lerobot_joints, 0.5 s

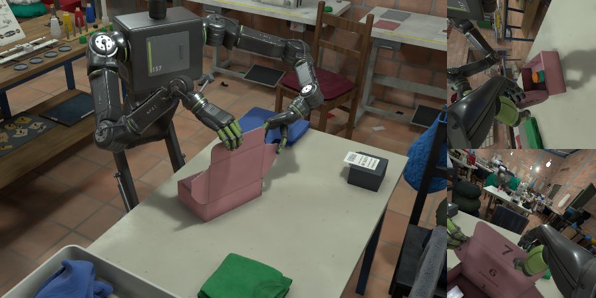R joints 49 15 -37 108 29 -81 35, 549 -4 282, 22 28 -93, 90 30 31, 28, tips 15 28 123, 21 70 125, 4 72 125, -13 70 121, -28 72 110. L joints 69 54 -77 85 132 -63 -136, 514 175 181, 51 -49 -71, 69 72 0, 26, tips 15 -26 124, 21 -67 125, 4 -67 125, -13 -67 122, -28 -71 109. Torso joints 437. Base. Camera 1605 -667 1059, -72 43 -54, 50 86 2
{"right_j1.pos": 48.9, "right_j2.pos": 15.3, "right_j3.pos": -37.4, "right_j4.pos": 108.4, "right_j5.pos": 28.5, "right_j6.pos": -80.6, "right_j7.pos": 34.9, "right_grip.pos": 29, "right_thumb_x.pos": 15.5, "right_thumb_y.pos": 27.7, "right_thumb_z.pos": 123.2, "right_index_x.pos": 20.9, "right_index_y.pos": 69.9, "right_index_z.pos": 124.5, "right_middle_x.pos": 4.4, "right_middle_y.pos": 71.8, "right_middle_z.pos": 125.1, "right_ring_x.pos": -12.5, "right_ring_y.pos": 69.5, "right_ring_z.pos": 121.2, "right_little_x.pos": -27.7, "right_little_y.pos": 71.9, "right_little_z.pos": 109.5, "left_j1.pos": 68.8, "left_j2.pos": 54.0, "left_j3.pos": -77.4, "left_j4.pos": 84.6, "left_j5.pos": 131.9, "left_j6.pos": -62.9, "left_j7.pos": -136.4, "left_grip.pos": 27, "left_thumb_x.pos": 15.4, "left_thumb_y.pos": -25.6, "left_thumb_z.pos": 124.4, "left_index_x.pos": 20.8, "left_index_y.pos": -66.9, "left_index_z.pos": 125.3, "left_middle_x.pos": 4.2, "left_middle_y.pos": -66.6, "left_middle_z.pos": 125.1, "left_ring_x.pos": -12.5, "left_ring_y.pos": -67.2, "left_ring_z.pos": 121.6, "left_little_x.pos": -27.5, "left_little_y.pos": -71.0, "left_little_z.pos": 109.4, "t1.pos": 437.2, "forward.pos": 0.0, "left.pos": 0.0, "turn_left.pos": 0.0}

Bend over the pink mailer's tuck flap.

{"right_j1.pos": 47.8, "right_j2.pos": 15.7, "right_j3.pos": -37.7, "right_j4.pos": 108.6, "right_j5.pos": 27.8, "right_j6.pos": -79.5, "right_j7.pos": 34.8, "right_grip.pos": 18, "right_thumb_x.pos": 15.2, "right_thumb_y.pos": 31.0, "right_thumb_z.pos": 124.2, "right_index_x.pos": 20.9, "right_index_y.pos": 63.1, "right_index_z.pos": 125.2, "right_middle_x.pos": 4.4, "right_middle_y.pos": 62.9, "right_middle_z.pos": 125.1, "right_ring_x.pos": -12.5, "right_ring_y.pos": 59.5, "right_ring_z.pos": 121.7, "right_little_x.pos": -27.8, "right_little_y.pos": 61.3, "right_little_z.pos": 109.6, "left_j1.pos": 68.5, "left_j2.pos": 55.4, "left_j3.pos": -77.6, "left_j4.pos": 87.8, "left_j5.pos": 130.9, "left_j6.pos": -60.7, "left_j7.pos": -134.2, "left_grip.pos": 9, "left_thumb_x.pos": 15.0, "left_thumb_y.pos": -34.2, "left_thumb_z.pos": 124.5, "left_index_x.pos": 20.8, "left_index_y.pos": -57.1, "left_index_z.pos": 125.3, "left_middle_x.pos": 4.2, "left_middle_y.pos": -56.7, "left_middle_z.pos": 125.1, "left_ring_x.pos": -12.5, "left_ring_y.pos": -68.8, "left_ring_z.pos": 121.6, "left_little_x.pos": -27.6, "left_little_y.pos": -60.3, "left_little_z.pos": 109.5, "t1.pos": 437.3, "forward.pos": 0.0, "left.pos": 0.0, "turn_left.pos": 0.0}
